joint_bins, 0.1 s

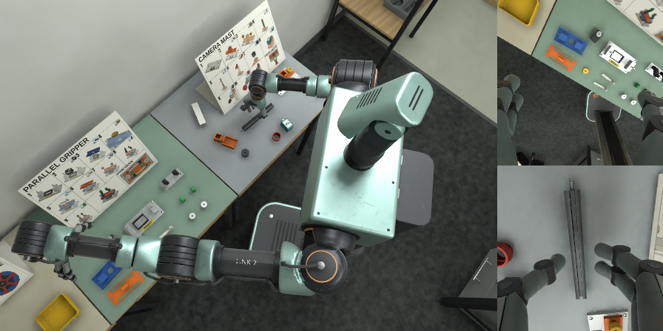R joints -14 31 94 30 -78 36, 338 -407 69, 0 0 -100, 83 -56 0, 32, tips 0 -25 145, 12 24 146, -12 24 147. L joints 71 8 33 2 -105 83, 694 318 408, 0 0 -100, 0 -100 0, 126, tips 0 75 145, 12 -74 147, -12 -74 147. Torso joints 937. Base. Camera 241 320 1434, 5 -33 -94, -97 -23 3

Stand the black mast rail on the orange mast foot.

129 125 124 126 130 125 64 128 128 128 128 128 128 128 128 128 128 128 128 128 128 128 255 128 128 128 128 128 128 128 128 128 128 128 128 128
